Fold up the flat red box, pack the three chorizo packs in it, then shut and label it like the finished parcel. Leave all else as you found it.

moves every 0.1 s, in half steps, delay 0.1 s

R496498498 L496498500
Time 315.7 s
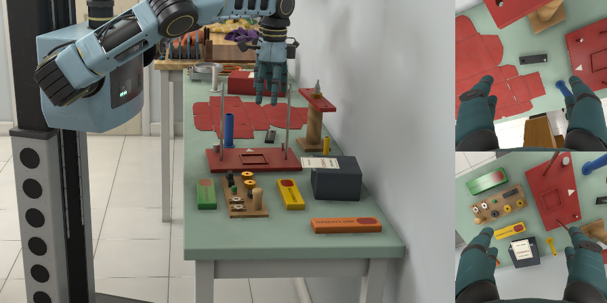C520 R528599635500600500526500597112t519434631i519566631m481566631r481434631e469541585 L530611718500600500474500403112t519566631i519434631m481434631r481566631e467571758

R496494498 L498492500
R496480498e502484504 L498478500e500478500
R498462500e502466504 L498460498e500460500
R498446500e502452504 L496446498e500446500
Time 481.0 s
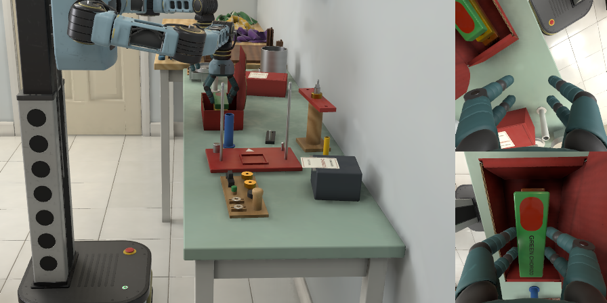C520 R496640758499600499600501508039t518473631i519529631m481528631r481472631e471580686 L480623806500600500410500543052t519534631i519466631m481466631r481534631e424574857

hold
hold
R498500498
hold
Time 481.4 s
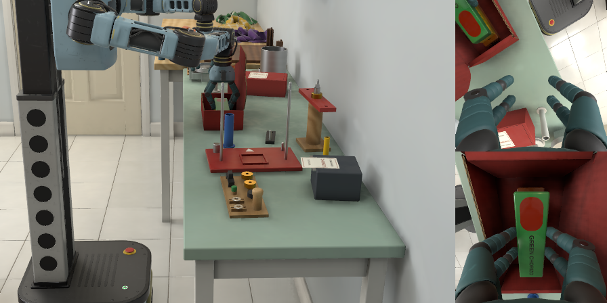C520 R496642758500600500600500508039t518473631i519529631m481528631r481472631e471581686 L480623806500600500410500543052t519534631i519466631m481466631r481534631e424574857

Rt500505499i500489498m500490498r500510498 L498498498500506500500
R500500498t500502500i500496500m500497500r500503500 L496496494500540500500
R500496500t500499500i500501500m500501500r500499500 L493494492500578500500
R498460502t500497500i500503500m500503500r500497500 L491492489500610500500
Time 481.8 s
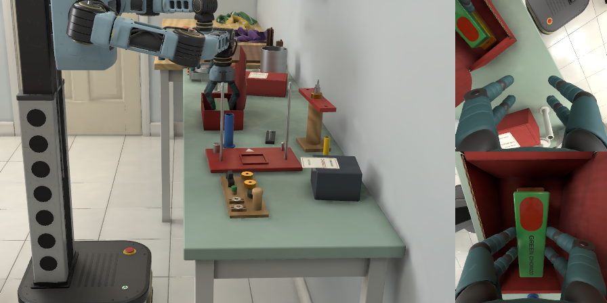C520 R496642758500600500600500508041t518472631i519529631m481529631r481472631e471581686 L480622806500600500416500555052t519534631i519466631m481466631r481534631e424574857

R490424495t500495500i500505500m500505500r500495500e509462491 L491492489500616500500
R463420456500504500500 L494492492500578500500
R435442410 L496496494500530500500
R431460378500478502500i500501500 L498496496500500500500
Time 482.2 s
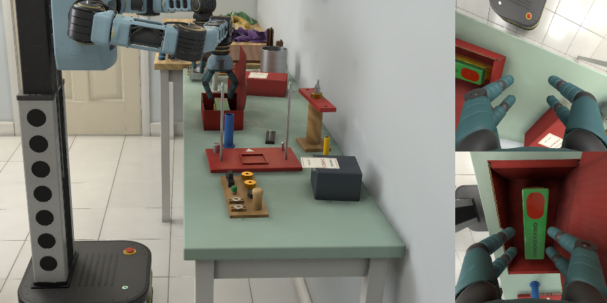C520 R491631752501600500600499507050t518467631i519534631m481533631r481467631e472576677 L479621805500600500460500592052t519534631i519466631m481466631r481534631e424574857

R448466369500444502500t500499500 L498498496
R473472380498414502500
R492476393498396502500e474480404
R502478400498388502500e471474416
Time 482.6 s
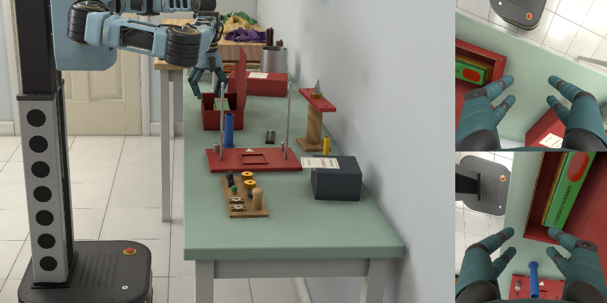C520 R485626733501600501591499541051t518466631i519534631m481534631r481467631e470575660 L479621804500600500458500591052t519534631i519466631m481466631r481534631e424574857

R502478402498388502500e465476416
R501480412498400500500e466486432
R498484428498420500500e469492446
R499490456498450500500
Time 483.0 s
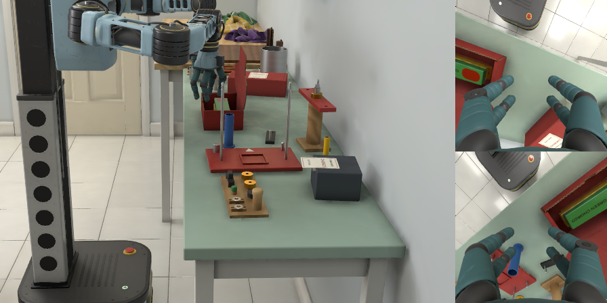C520 R486622716501600501544499590051t518466631i519534631m481534631r481467631e463571642 L479621804500600500458500591052t519534631i519466631m481466631r481534631e424574857

hold
R498498494
hold
hold
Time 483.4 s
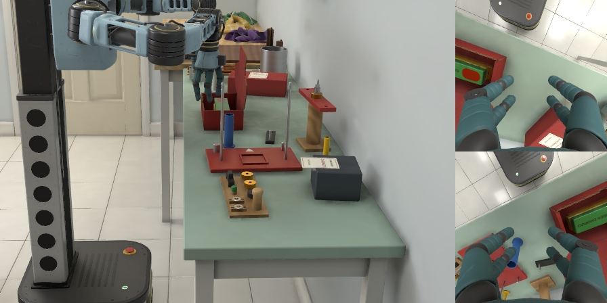C520 R486621713500600500534499594051t518466631i519534631m481534631r481467631e462571640 L479621804500600500458500591052t519534631i519466631m481466631r481534631e424574857

hold
hold
L498498498
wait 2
R508490496504472494500t500512500i500488500m500488500r500512500 L508488500496530492500t500488500i500512500m500512500r500488500
R517480491509442489500 L518476505491562483500
R525470487513414483500t500502500i500496500m500496500r500504500 L525464510487592477500t500492500i500508500m500508500r500492500
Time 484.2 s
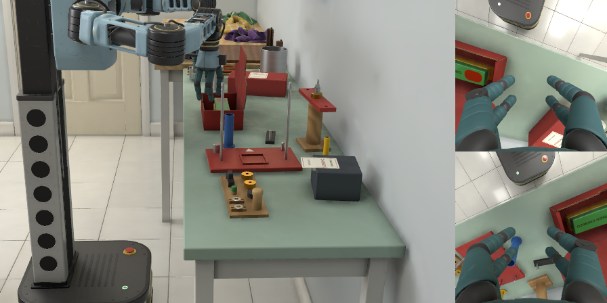C520 R488620713503600503520497598036t518474631i519527631m481527631r481473631e461570639 L480620805504600497473504596037t519526632i519473632m481473632r481527631e423574858

R529464484517402479500t500505499i500490498m500491498r500510498 L529460512486606473500t500495498i500507498m500507498r500493498
R533464484517396477500t500502499i500497499m500498499r500503499 L533458514484612471500t500498500i500503500m500503500r500497500
R535464484517394477500t500507499i500492498m500492498r500508498 L533458514484614471500t500496499i500506499m500506499r500495499
R533464484517394477500t500502501i500500501m500500501r500500501e472494468 L533458516484612471500t500494499i500509498m500509498r500492499
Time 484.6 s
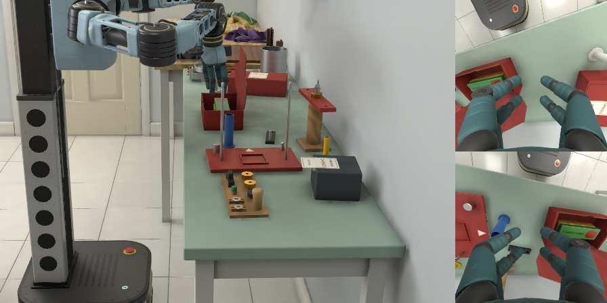C520 R493615711509598516467488594028t518477630i519521630m481522630r481479630e457570634 L485613806512598484531512594028t519522631i519478631m481478631r481522630e418572860

R533464482518394475500t500501500i500496500m500497500r500503500e476494474 L533458516484614471500t500501500i500500501m500500501r500500501e498492502
R533464480520394475500t500499501i500502501m500502501r500498501e477496477 L543454511482618469500t500502501i500498501m500498501
R535464482520392475500 L558454498484616469500
R548462497517392477500 L582466463489582477500r500502500
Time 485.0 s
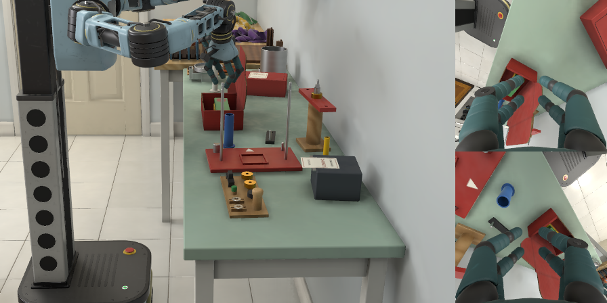C520 R499608708507594532416488552024t518479631i519519631m481520631r481480631e452569629 L493606808511593464586509550025t519521631i519480631m481480631r481520631e418571860

R565464518517398477500 L596488430
R577478553511432485500r500499500 L575528424
R575500579504472492500 L538564436500500498500
R545532579 L509586452e513528485
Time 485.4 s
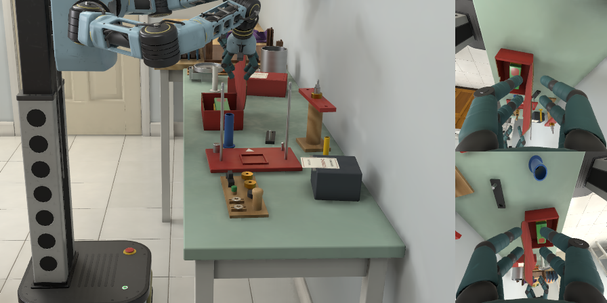C520 R513603715496591542400495500026t518478631i519521631m481522631r481479631e461570639 L508607797506591459597504524026t519522631i519479631m481479631r481522631e436575850

R512560561 L498586464e505526490
R495576542 L497554476
R492574530 L497520488
R495550520
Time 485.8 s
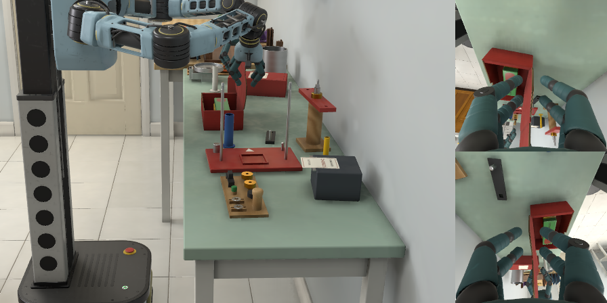C520 R515615724497591542400496501026t518478631i519521631m481522631r481479631e464574645 L508618792507591458597504525026t519522631i519479631m481479631r481522631e436578849

hold
hold
hold
R498500498
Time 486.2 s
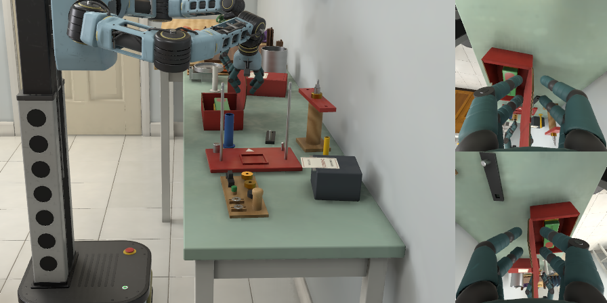C520 R514618726497591542400496502026t518478631i519521631m481522631r481479631e465575646 L508618792508591458597504525026t519522631i519479631m481479631r481522631e436578849

hold
hold
Rt500506500i500495500m500496500r500505500 L498498500t500494500i500506500m500506500r500495500
hold
Rt500506500i500495500m500496500 Lt500494500i500506500m500506500
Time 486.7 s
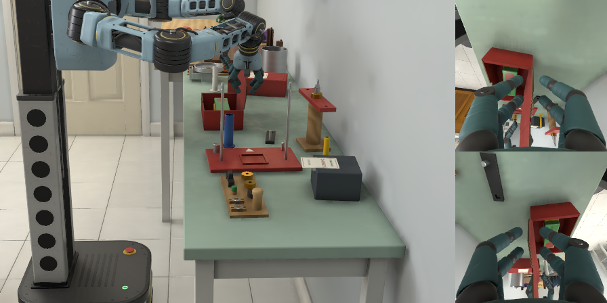C520 R514618726497591542400496502022t518481631i519519631m481520631r481480631e465575646 L508618792508591458597504525021t519519631i519481631m481481632r481520631e436578849

Rt500506500i500495500m500496500r500505500 Lt500494499i500506499m500506499r500495500
Rt500506500i500495500m500496500r500505500 Lt500494500i500506500m500506500r500495501
Rt500506500i500495500m500496500r500505500 Lt500495500i500506500m500506500r500495500
Rt500506500i500495500m500496500r500505500 Lt500495500i500505500m500505500r500495500
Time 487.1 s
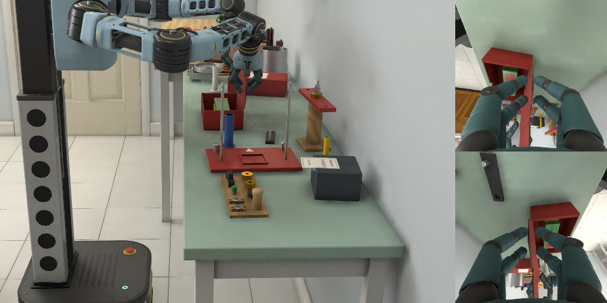C520 R514618726497591542400496502009t518488631i519514631m481516631r481486631e465575646 L508618792508591458597504525007t519512631i519488631m481488631r481514631e436578849

Rt500506499i500495500m500496500r500505500 Lt500495500i500505500m500506500r500494500
Rt500501499i500495500m500496500r500505500 Lt500495500i500505500m500501500r500495500
Ri500495500m500496500r500505500 Lt500500499i500501500r500495500
Rt500499500i500500499m500496500r500505500 Lt500498499i500503499m500504498r500498499
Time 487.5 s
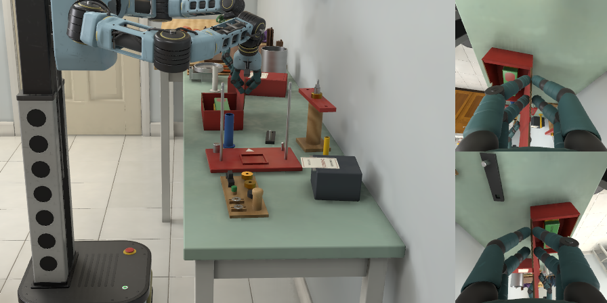C520 R514618726497591542400496502001t518491631i519509631m481511631r481492631e465575646 L508618792508591458597504525000t519508632i519492632m481491632r481508631e436578849

Ri500501500m500496500 Lt500495497i500508496m500509496r500494497
Rt500501499i500497499m500499499r500502499 Lt500494498
Rt500505498i500491497m500494497r500506497
hold
Ri500493498
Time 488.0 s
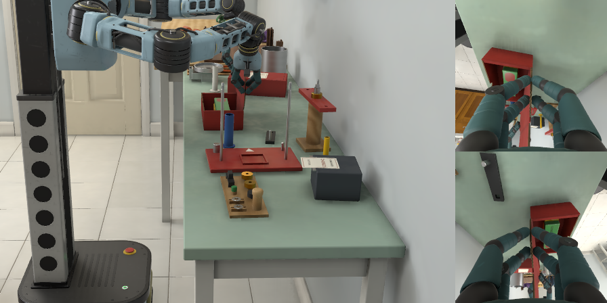C520 R514618726497591542400496502000t518491631i519507631m481509631r481494631e465575646 L508618792508591458597504525000t519508631i519493631m481492631r481507631e436578849

R492498500500516500500i500494498r500506497 L494498498502484500500
R482498501500542500500e487490475 L486498493502458500500
R474498504498568498500e482488467 L477498489502434498500
R467498508498584498500 L471498484502420498500
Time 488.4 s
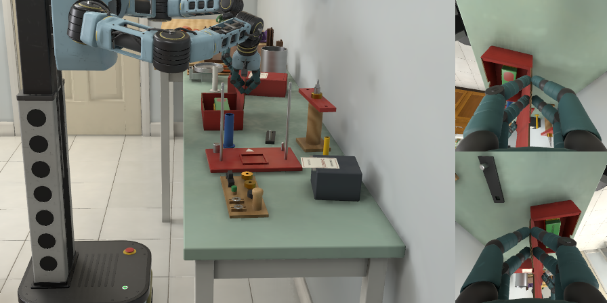C520 R513618726504591541401497517000t518491631i519507631m481509631r481494631e463574642 L507618792513591461592503539000t519508631i519493631m481492631r481507631e433578852

R467498514498590498500 L471498480502414498500
R469498518500592498500 L475498476500412498500
R473498522500594498500 L480498473500412498500
R476498527500594498500 L482498471500412498500
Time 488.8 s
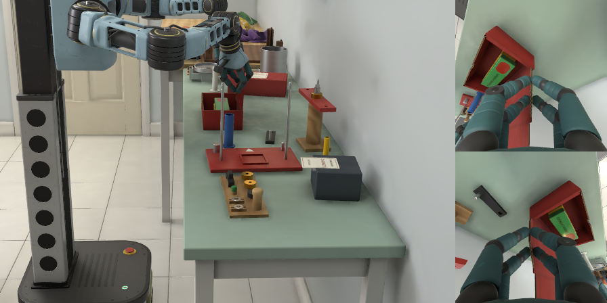C520 R509618727523591533420499560000t518491631i519506631m481510631r481494631e462573641 L503618789530591473565501576000t519508631i519493631m481493631r481508631e429577854

R480498531500594498500 L486498469500412498500
R484498533500592498500 L490498467500412498500
R488498533500594498500 L494498466500410498500
R492500534500594498500e534498596 L498498466502408498500e570508438
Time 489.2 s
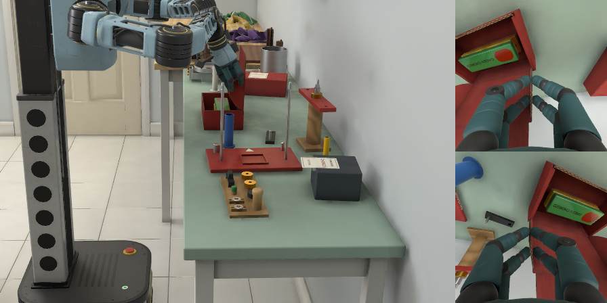C520 R506618732538591515465500594000t518491631i519506631m481509630r481494631e467573649 L501618785541591492517501599000t519508631i519493631m481493631r481508631e434579850

R496500532500592498500e530496600 L502498466502412498500m500506498
R498498528500584498500 L504498470502420498500
R501498522500564498500 L503498476500440498500
R499498512500536498500
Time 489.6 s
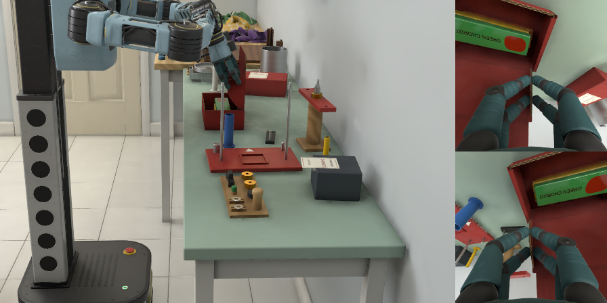C520 R505618737540591490525500597000t518491631i519506631m481509630r481494631e472573669 L502618780539591517460500591000t519508631i519493631m481493631r481508631e448581837

hold
hold
hold
hold
